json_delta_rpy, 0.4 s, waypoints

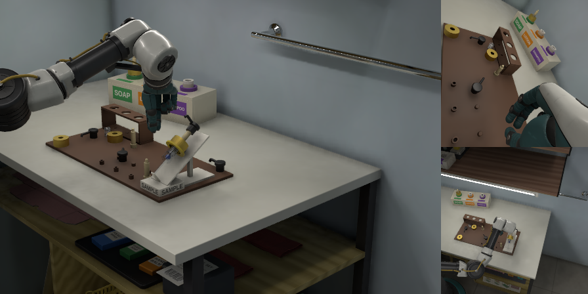R 472 -510 923, 0 0 -100, 67 74 0, 4, tips 16 39 121, 23 59 124, 6 58 123, -10 40 65, -22 39 58. Base. Camera -539 -1737 1469, 66 66 -35, 71 -71 0

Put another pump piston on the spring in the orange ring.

{"arm": {"position": {"x": -36.3, "y": -18.4, "z": -34.9}, "rotation": {"roll": 0.1, "pitch": -0.1, "yaw": 12.6}, "grip": 0.11, "thumb": {"thumb_x": -0.3, "thumb_y": -2.8, "thumb_z": 1.8}, "index": {"index_x": -0.1, "index_y": 0.6, "index_z": 0.3}, "middle": {"middle_x": 0.1, "middle_y": 0.4, "middle_z": 1.3}, "ring": {"ring_x": 0.1, "ring_y": 0.0, "ring_z": 1.2}, "little": {"little_x": 0.6, "little_y": -0.2, "little_z": 1.5}}}
